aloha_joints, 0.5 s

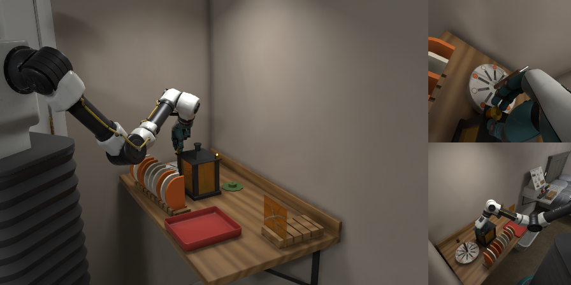R joints 31 15 86 39 -89 -40, 558 -258 174, 0 -1 -100, 72 70 -1, 21, tips 15 29 124, 24 65 125, 6 64 125, -11 42 56, -22 42 51. Torso joints 450. Base. Camera -753 -986 666, 87 38 -30, 40 -92 -1
[0.535, 0.260, 1.507, 0.679, -1.559, -0.693, 0.22, 0.015, 0.029, 0.124, 0.024, 0.065, 0.125, 0.006, 0.064, 0.125, -0.011, 0.042, 0.056, -0.022, 0.042, 0.051, 0.450, 0.000, 0.000, 0.000]

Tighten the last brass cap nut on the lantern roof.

[0.899, 0.233, 0.902, 0.808, -1.896, -1.598, 0.21, 0.015, 0.029, 0.124, 0.024, 0.065, 0.125, 0.006, 0.065, 0.125, -0.011, 0.040, 0.058, -0.021, 0.041, 0.051, 0.450, 0.000, 0.000, 0.000]
